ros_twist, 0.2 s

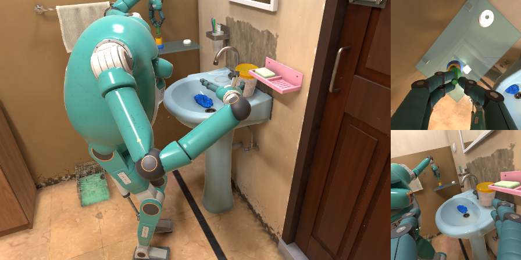R 387 -102 1023, -13 99 -7, 97 11 -21, 126, tips 0 -75 146, 12 74 147, -12 74 147. L 54 727 1077, 3 15 -99, 87 -49 -4, 4, tips 0 12 145, 12 -9 146, -12 -8 146. Base. Camera 310 -1084 1434, -3 85 -53, 100 1 -4

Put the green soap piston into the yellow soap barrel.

right_twist: {linear: {x: 0.000, y: 0.000, z: 0.000}, angular: {x: 0.00, y: 0.00, z: 0.00}}
right_gripper: {position: 0.126}
right_thumb: {thumb_x: 0.000, thumb_y: 0.000, thumb_z: 0.000}
right_index: {index_x: 0.000, index_y: 0.000, index_z: 0.000}
right_middle: {middle_x: 0.000, middle_y: 0.000, middle_z: 0.000}
left_twist: {linear: {x: -0.025, y: -0.002, z: -0.053}, angular: {x: 0.01, y: -0.02, z: 0.05}}
left_gripper: {position: 0.002}
left_thumb: {thumb_x: 0.000, thumb_y: 0.000, thumb_z: 0.000}
left_index: {index_x: 0.000, index_y: 0.000, index_z: 0.000}
left_middle: {middle_x: 0.000, middle_y: 0.000, middle_z: 0.000}
cmd_vel: {linear: {x: 0.000, y: 0.000}, angular: {z: 0.00}}
